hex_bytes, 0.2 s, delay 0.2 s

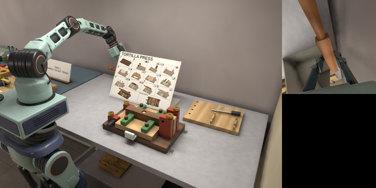R -86 552 1437, 48 86 -17, 53 -12 84, 40. Base. Camera 1500, 0 45 89, 100 0 0

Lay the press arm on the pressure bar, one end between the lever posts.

725832642800800800C6F800800800
